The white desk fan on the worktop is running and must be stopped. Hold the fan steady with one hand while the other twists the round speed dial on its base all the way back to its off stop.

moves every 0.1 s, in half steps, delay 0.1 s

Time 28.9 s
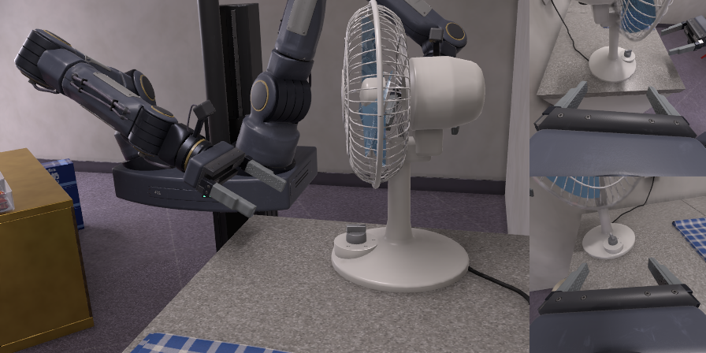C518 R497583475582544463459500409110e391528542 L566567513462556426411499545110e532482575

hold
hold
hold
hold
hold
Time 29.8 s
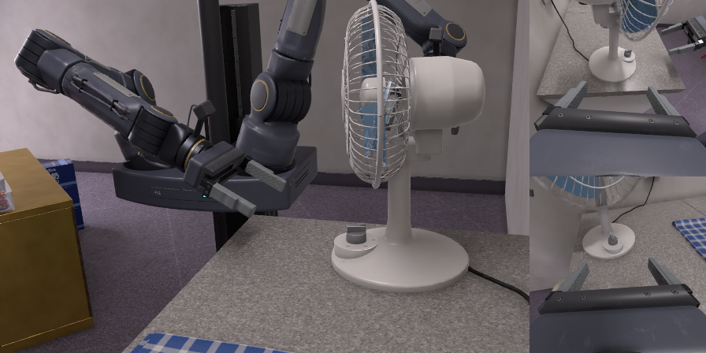C518 R497583475582544463459500409110e391528542 L566567513462556426411499545110e532482575

done
